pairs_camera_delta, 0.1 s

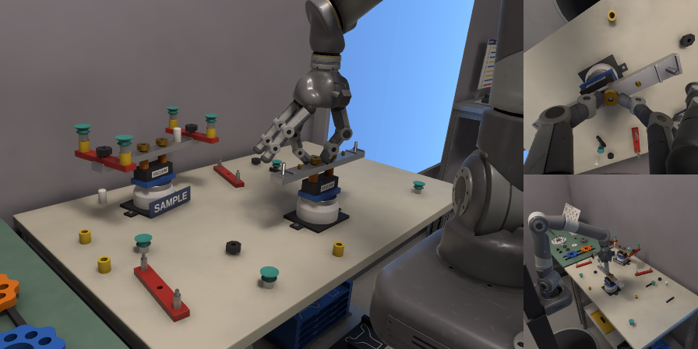R 115 -43 919, -6 94 34, -96 4 -27, 20, tips 0 -23 175, 30 117 163, 0 20 178, -30 117 164. Base. Camera 428, 6 -94 -34

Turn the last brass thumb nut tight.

position x=+0 y=+0 z=+0 rotation rx=+0.1 ry=-0.1 rz=-0.1 grip=-15 thumb thumb_x=+0 thumb_y=+23 thumb_z=-10 index index_x=+0 index_y=-8 index_z=+5 middle middle_x=+0 middle_y=-35 middle_z=-18 ring ring_x=+0 ring_y=-8 ring_z=+6 | base forward=+0 left=+0 turn_left=+0.0
